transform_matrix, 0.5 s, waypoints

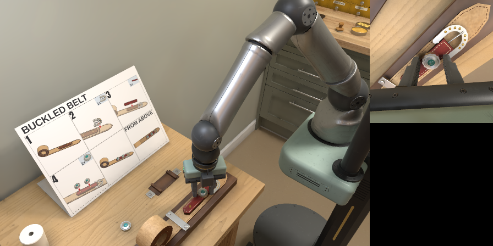R 224 489 59, 1 0 -100, -63 -78 0, 39. Camera -111 954 818, 50 -57 -66, -75 -66 0
matrix: 0.776 -0.630 0.005 0.224 -0.630 -0.776 0.001 0.489 0.004 -0.004 -1.000 0.059; gripper: 0.039

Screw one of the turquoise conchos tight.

matrix: 0.916 0.402 0.003 0.225 0.402 -0.916 -0.004 0.489 0.001 0.004 -1.000 0.059
